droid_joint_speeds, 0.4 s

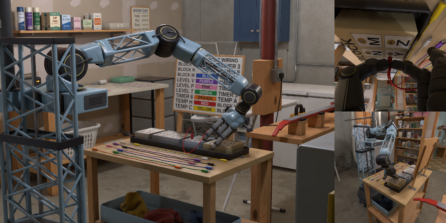R joints 18 77 -47 71 -107 -90 -70, 688 -386 86, 8 58 -81, -99 13 0, 3, tips 0 -15 159, 30 94 177, 0 12 162, -30 94 177. Torso joints 679. Base. Camera -1437 -1426 607, 83 53 -16, 53 -85 -1

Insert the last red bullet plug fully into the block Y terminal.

[0.01, 0.02, 0.01, -0.01, 0.01, 0.01, -0.01, 1.00, 0.000, 0.008, -0.004, 0.000, 0.004, -0.003, 0.000, -0.012, -0.010, 0.000, 0.003, -0.001, 0.000, 0.000, 0.000, 0.000]
